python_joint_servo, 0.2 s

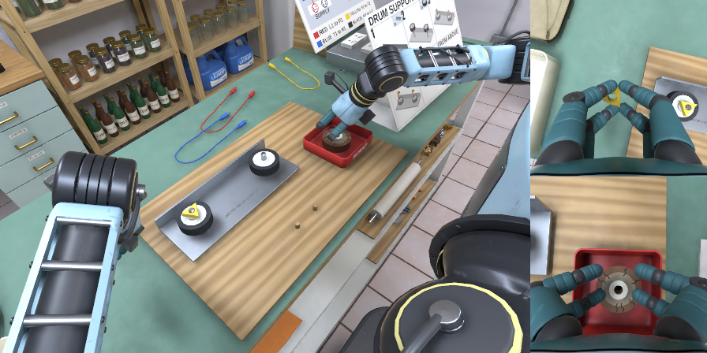R joints 32 59 -47 128 39 -80 144, 473 -217 53, 50 2 -86, 5 -100 0, 34, tips 18 -25 110, 19 25 109, -19 25 109, -19 -25 110. L joints 54 72 -51 119 -121 82 -35, 514 332 142, 48 11 -87, 22 -98 -1, 1, tips 18 7 130, 19 -10 131, -19 -6 130, -19 7 130. Torso joints 631. Base. Camera 122 336 562, 52 -46 -72, -73 -68 -8
right.servo_j([0.565, 1.030, -0.822, 2.234, 0.679, -1.393, 2.518])
right.gripper.move(0.034)
right.move_thumb(0.018, -0.025, 0.110)
right.move_index(0.019, 0.025, 0.109)
right.move_middle(-0.019, 0.025, 0.109)
right.move_ring(-0.019, -0.025, 0.110)
left.servo_j([0.940, 1.255, -0.883, 2.072, -2.117, 1.433, -0.614])
left.gripper.move(0.001)
left.move_thumb(0.018, 0.007, 0.130)
left.move_index(0.019, -0.010, 0.131)
left.move_middle(-0.019, -0.006, 0.130)
left.move_ring(-0.019, 0.007, 0.130)
torso.move(0.631)
base.move(0.000, 0.000, 0.000)

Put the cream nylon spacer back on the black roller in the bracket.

right.servo_j([0.547, 1.027, -0.834, 2.221, 0.654, -1.370, 2.520])
right.move_index(0.019, 0.025, 0.110)
right.move_middle(-0.019, 0.025, 0.110)
left.gripper.move(0.000)
left.move_thumb(0.018, -0.003, 0.126)
left.move_index(0.020, 0.010, 0.120)
left.move_middle(-0.018, 0.007, 0.124)
left.move_ring(-0.018, -0.010, 0.121)
